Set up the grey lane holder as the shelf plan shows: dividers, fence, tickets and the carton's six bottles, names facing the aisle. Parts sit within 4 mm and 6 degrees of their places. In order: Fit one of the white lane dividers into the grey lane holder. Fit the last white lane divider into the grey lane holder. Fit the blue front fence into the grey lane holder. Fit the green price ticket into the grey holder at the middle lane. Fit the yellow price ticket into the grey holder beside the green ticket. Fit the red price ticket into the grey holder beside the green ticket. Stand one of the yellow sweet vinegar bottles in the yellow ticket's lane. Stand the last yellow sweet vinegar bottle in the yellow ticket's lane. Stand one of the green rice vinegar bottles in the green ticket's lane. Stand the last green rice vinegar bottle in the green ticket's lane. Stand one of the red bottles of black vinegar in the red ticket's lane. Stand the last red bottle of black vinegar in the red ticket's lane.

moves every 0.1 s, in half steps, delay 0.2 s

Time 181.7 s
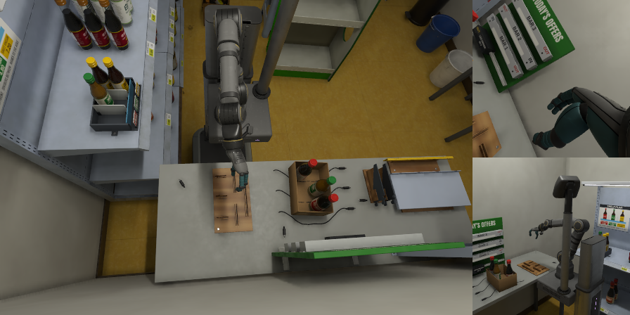C569 R529700303493591460541466415046t513510605i518569605m504569606e510654420

R641516491499466498500
R642516495499466498500
R640516500499466498500
R640516505499466498500
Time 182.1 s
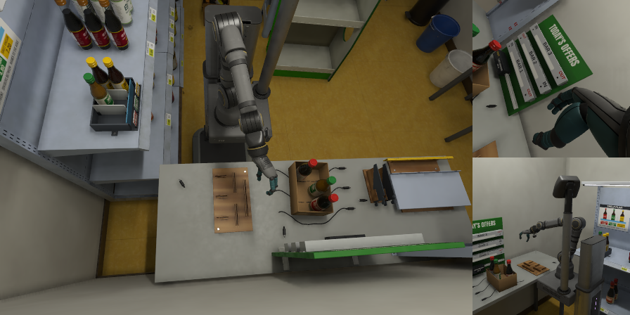C569 R550702302500591459554465424046t513510605i518569605m504569606e510652412

R641516511499466498500
R639516516499466498500
R639516521499466498500
R638516526499464498500
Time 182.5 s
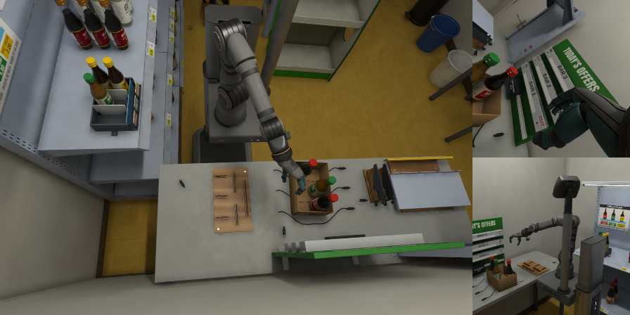C569 R576705303510591460569465437046t513510605i518569605m504569606e513650403

R637518531499464498500
R636520536500464500500
R628524540499466498500
R618532540499466498500
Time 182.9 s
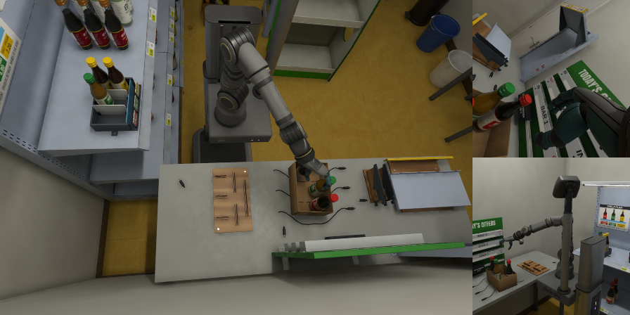C569 R596708307517591462579465450046t513510605i518569605m504569606e519650394

R590542534499472498500
R560544522499480498500
R532534511501488497500
hold
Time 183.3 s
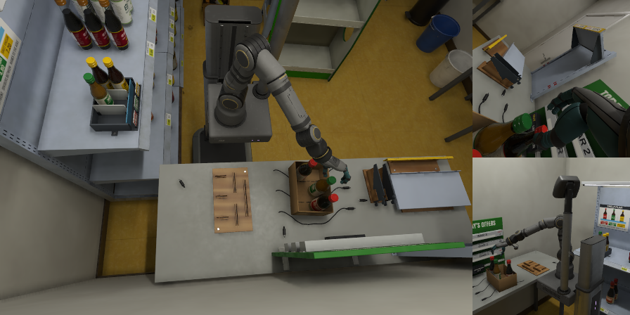C569 R613715314523591465586465464046t513510605i518569605m504569606e530651391

hold
hold
hold
hold
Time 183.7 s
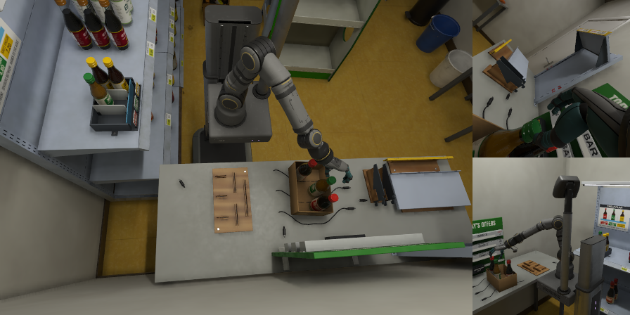C569 R615717314525591466587464466046t513510605i518569605m504569606e533651390

hold
R496498500
R494498501
hold
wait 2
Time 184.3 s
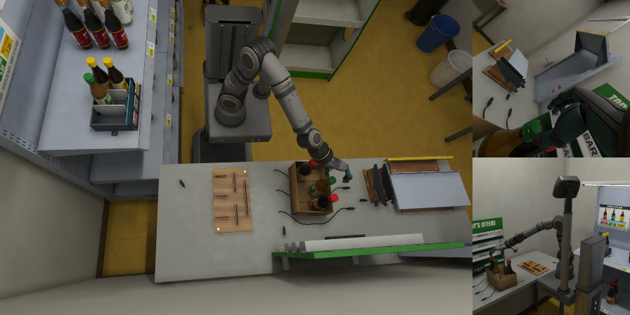C569 R615717314525591466587464466046t513510605i518569605m504569606e532651390

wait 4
R497518499
R496534497
R496546497
R496544497498502501500
